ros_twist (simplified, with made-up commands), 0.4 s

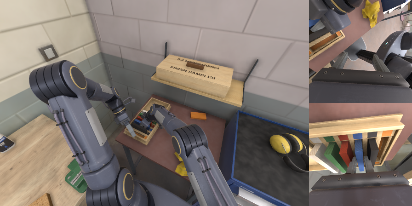R 461 362 61, 0 50 -87, -100 1 1, 23. L 319 329 185, -16 -59 -79, -51 -64 58, 78. Base. Camera 44 42 777, 62 34 -70, 48 -88 0

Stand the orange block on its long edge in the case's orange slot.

right_twist: {linear: {x: -0.001, y: 0.000, z: 0.036}, angular: {x: 0.01, y: -0.02, z: 0.00}}
right_gripper: {position: 0.050}
left_twist: {linear: {x: 0.000, y: 0.000, z: 0.000}, angular: {x: 0.00, y: 0.00, z: 0.00}}
left_gripper: {position: 0.078}
cmd_vel: {linear: {x: 0.000, y: 0.000}, angular: {z: 0.000}}
